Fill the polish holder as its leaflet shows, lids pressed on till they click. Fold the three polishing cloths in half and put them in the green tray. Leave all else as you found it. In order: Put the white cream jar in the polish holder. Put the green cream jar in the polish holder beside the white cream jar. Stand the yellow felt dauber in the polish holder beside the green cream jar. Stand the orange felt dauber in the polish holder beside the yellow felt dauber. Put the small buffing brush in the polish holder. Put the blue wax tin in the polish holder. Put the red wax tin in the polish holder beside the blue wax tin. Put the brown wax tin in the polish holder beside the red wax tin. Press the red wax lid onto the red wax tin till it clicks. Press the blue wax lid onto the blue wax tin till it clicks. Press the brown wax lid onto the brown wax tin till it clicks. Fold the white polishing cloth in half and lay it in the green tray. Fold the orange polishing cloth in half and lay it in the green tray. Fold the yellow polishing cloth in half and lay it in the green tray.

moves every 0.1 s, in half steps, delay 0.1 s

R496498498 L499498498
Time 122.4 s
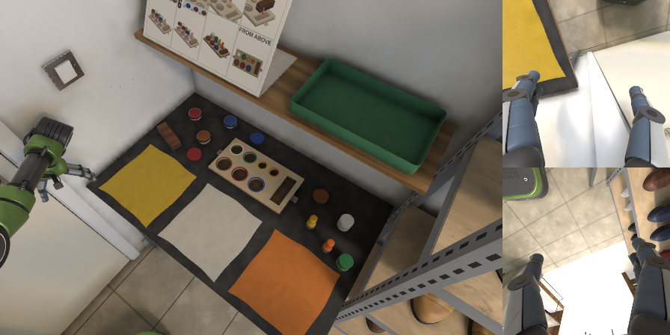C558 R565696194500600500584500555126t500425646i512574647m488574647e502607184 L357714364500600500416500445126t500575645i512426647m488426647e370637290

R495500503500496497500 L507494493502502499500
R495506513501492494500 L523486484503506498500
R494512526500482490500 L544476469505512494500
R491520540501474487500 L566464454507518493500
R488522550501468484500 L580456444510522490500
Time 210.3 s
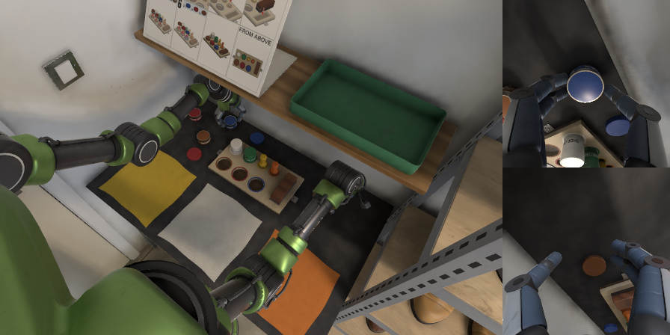C558 R577728359500600500415500447073t500454645i512545646m488544646e505688287 L482739455501600501596499529049t500533645i512467646m488468646e420672376

Lt500501500i500499500m500505500
Lt500498500i500501500m500501500
Lt500494499i500505499m500503499
Lt500488498i500508499m500506499
Lt500488497i500509498m500508498
Li500509498m500509498
Li500510498
hold
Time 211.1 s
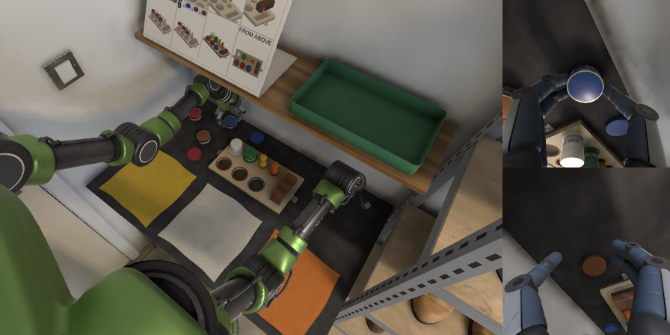C558 R577728359500600500415500447073t500454645i512545646m488544646e505688287 L482739455501600501596499529044t500531645i512468646m488470646e420672376

hold
L498490497
L497478495
L495462493
L492452489
L481450469
L468456447500502500500
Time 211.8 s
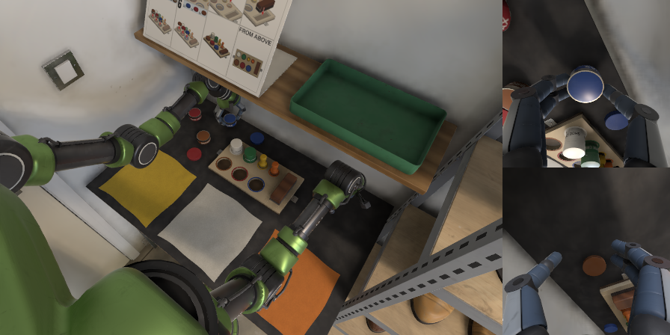C558 R577728359500600500415500447073t500454645i512545646m488544646e505688287 L481735455501600502596499529044t500531645i512468646m488470646e419674374

L454470423
L442484406498504501500
L437492395
L436496394497504502500
L435496392498504501500
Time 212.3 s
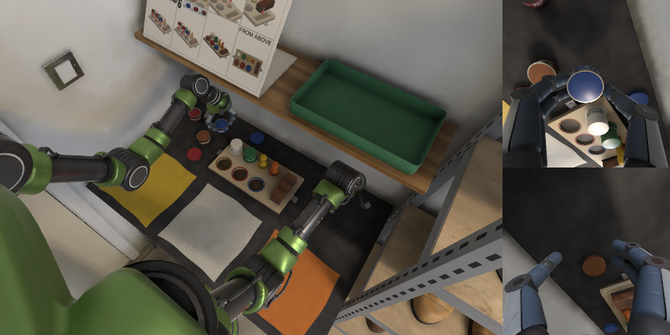C558 R577728359500600500415500447073t500454645i512545646m488544646e505688287 L472729440501600502596499527044t500531645i512468646m488470646e411686361

L439498391498506501500
L461498388498506501500
L489498386498506501500
L529500395498506501500
L561502409498506501500
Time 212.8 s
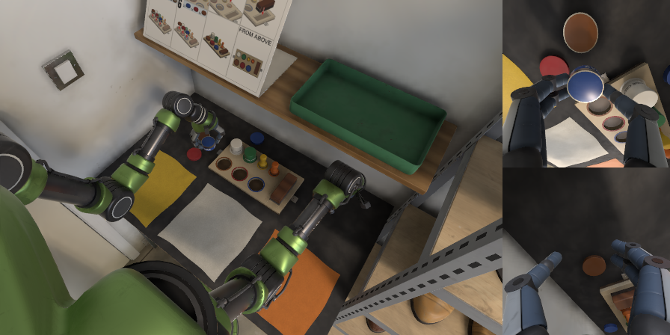C558 R577728359500600500415500447073t500454645i512545646m488544646e505688287 L463729418500600501597499524044t500531645i512468646m488470646e400695342

L585502419500506500500
L594502422499506498500
L597502423499506498500
L597502425500506497500
L598502424500506497500
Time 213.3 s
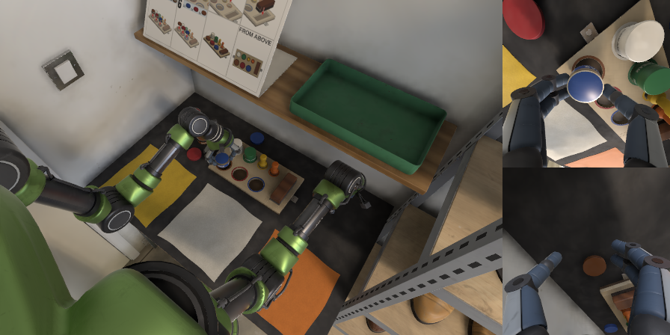C558 R577728359500600500415500447073t500454645i512545646m488544646e505688287 L478729400500600501598500520044t500531645i512468646m488470646e403696336

L598502427502506499500
L596502431
L590504437500504500500
L581506451
L565510464
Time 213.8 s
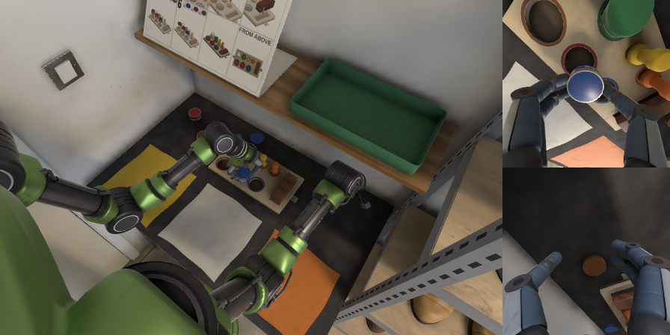C558 R577728359500600500415500447073t500454645i512545646m488544646e505688287 L498730386500600501599499516044t500531645i512468646m488470646e411695336

L544514479
L520514491
L508510497500500497500
hold
hold
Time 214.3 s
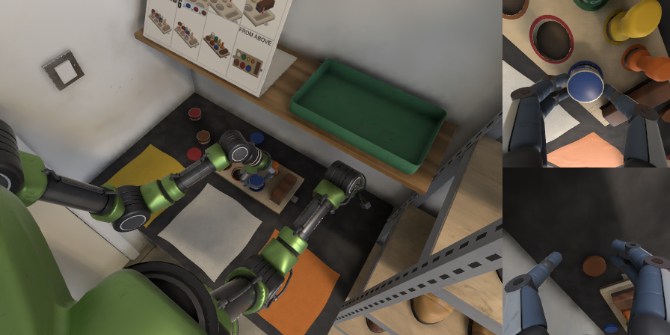C558 R577728359500600500415500447073t500454645i512545646m488544646e505688287 L508733382501600501599499516044t500531645i512468646m488470646e416693336

hold
L497498500
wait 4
L497498500
hold
hold
L496500501
L496502501
L496506501
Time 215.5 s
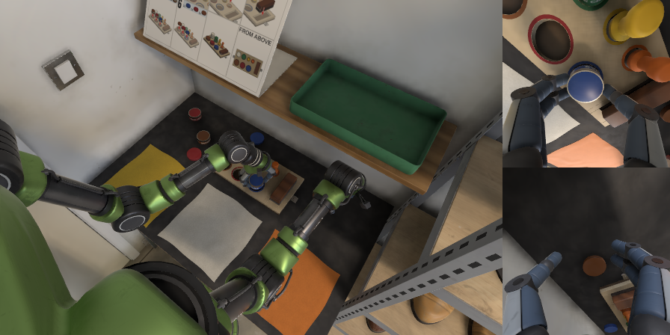C558 R577728359500600500415500447073t500454645i512545646m488544646e505688287 L508733382501600501599499516044t500531645i512468646m488470646e415693336

L497506500
L499508498
L499510498
L499512498
L497514500
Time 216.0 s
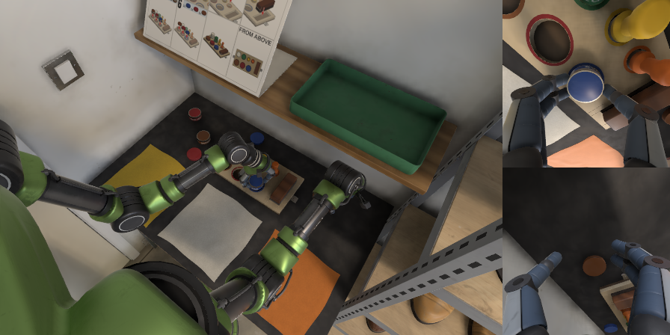C558 R577728359500600500415500447073t500454645i512545646m488544646e505688287 L507735382501600501599499516044t500531645i512468646m488470646e415693336

L496514501
L497512502
L497510502
hold
hold
